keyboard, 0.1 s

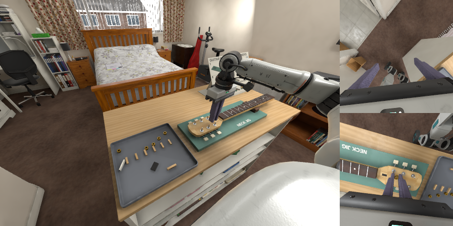R 209 373 429, 0 100 0, -83 0 -56, 15. L -470 263 51, 0 100 0, 17 0 99, 128. Base. Camera 465, 0 62 78, 100 0 0

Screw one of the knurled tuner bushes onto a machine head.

R> a1 w4 x14
